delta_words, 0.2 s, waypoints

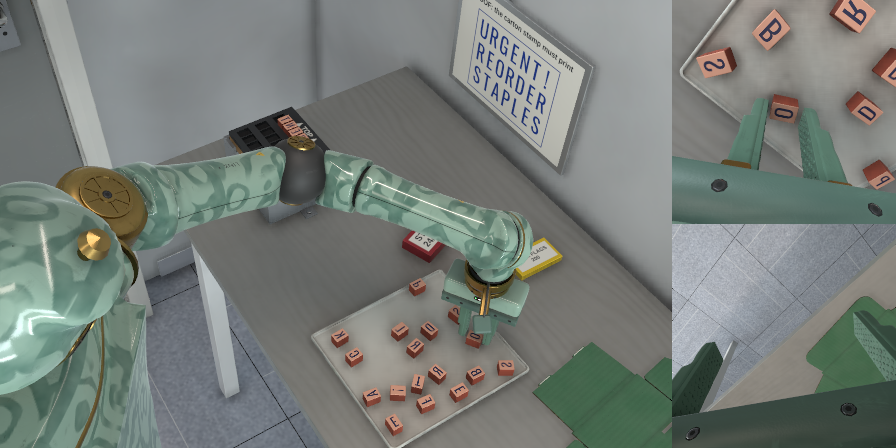R 106 804 143, 0 100 0, 2 0 100, 110. L 215 1029 699, 0 100 -1, -90 1 44, 27. Base. Camera 1066, 0 75 66, 100 0 0

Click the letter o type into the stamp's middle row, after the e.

R right 0 L left 1 down 10 tipaway 0 B500500500
